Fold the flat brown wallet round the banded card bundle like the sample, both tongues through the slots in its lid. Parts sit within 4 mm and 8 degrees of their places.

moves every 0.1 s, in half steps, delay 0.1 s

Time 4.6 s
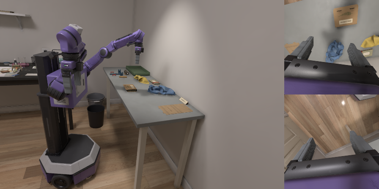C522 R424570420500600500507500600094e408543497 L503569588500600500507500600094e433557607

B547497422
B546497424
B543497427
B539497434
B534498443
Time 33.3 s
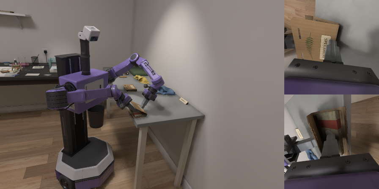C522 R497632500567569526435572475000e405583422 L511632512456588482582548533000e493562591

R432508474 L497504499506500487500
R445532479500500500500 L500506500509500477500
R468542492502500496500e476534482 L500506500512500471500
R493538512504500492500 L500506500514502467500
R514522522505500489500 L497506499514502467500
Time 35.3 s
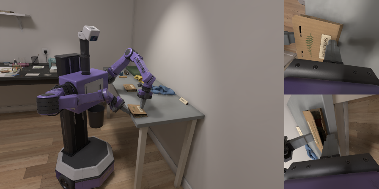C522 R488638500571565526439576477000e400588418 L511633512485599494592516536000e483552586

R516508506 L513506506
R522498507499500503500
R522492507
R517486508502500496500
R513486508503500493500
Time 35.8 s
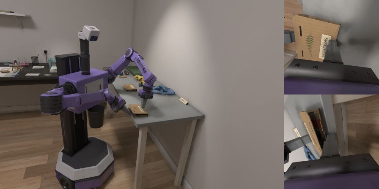C522 R491638501570567525437574477000e404587420 L512633512485599494592516536000e484553587

hold
hold
hold
R504500502
hold
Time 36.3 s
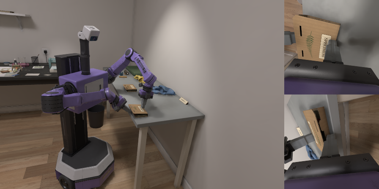C522 R492637502572565526439576478000e404587420 L512633512485599494592516536000e484553587

R504500502 L504508502504500492500
R502500503 L506508501507500481500
R506500506 L506508501508500480500
R509500506
R514500507 L503508501503500493500
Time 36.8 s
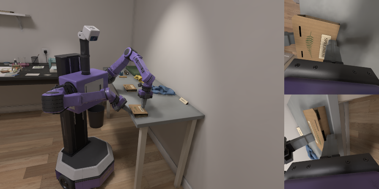C522 R492637502572565526439576478000e405587421 L513633513493600497593507536000e480550585

R516500506
L503508501501498497500
hold
R492500498501500502500 L500508500
R474500491499500506500e477500491
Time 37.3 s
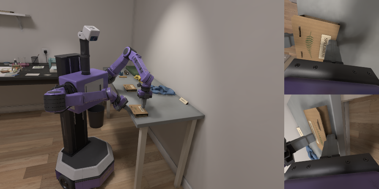C522 R494636503572565526439576478000e406586421 L513633513496600498593505537000e480550584

R469500490e474502491
R477500491498500504500 L500508500502500499500
hold
hold
hold
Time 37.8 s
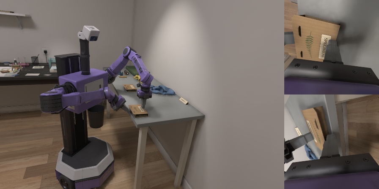C522 R489636501570567525437575477000e403587420 L513633513496600498593504537000e479550584

L506510501503500493500
L507512503504500488500
L507514503506500487500
L506514501506500487500
hold
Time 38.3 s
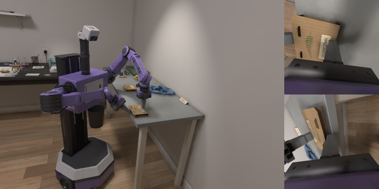C522 R489636501570567525437575477000e403587420 L513633513502600500593498537000e477548583

hold
hold
hold
R490490485494502516500 L504494502
R479476473488502529531 L504474502500500500531e498496511
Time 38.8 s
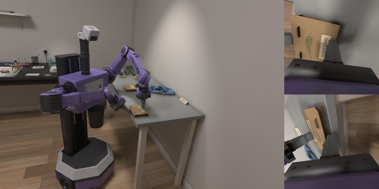C522 R489636501569568525436573477000e403586420 L513633513504600501593495537000e476548582

R482454462487502538500 L505452511499502503500e498494526
R490436461487500538540 L501434519497502507540
R501424458487500538532 L501430526495504511532
R510420457488500537540 L502432528494504513540
R513418458488500537531e520456530 L503432529494504513531
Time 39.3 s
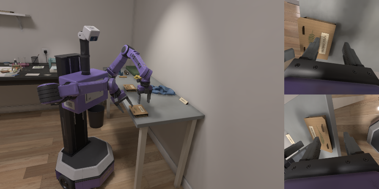C522 R488624492549585517420552472086e401575424 L514621516500600499594501535089e476546589

R512422461489498534500e523462530 L502436528496504512500
R505444472492498524500 L502452521497504509500
R502468484 L501474512
hold
hold
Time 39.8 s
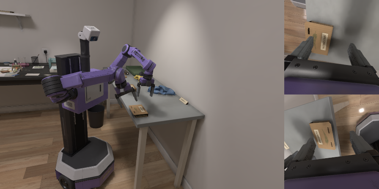C522 R489614487535593513413538469094e404570428 L514613520493600497594507533094e476546594

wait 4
L502502499
R499502503
hold
hold
R500500500
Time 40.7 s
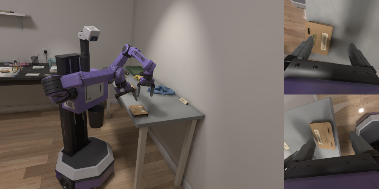C522 R489614487535593513413538469094e404570428 L514613520493600497594507533094e476546593

hold
hold
hold
hold
hold
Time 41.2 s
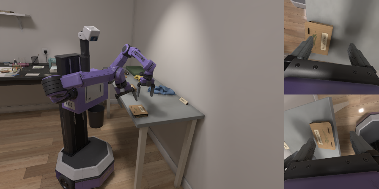C522 R489614487535593513413538469094e404570428 L514613520493600497594507533094e476546593

hold
hold
hold
hold
hold
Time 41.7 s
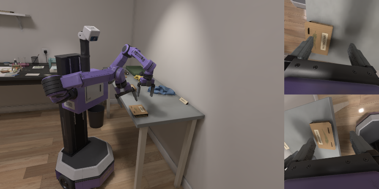C522 R489614487535593513413538469094e404570428 L514613520493600497594507533094e476546593

done
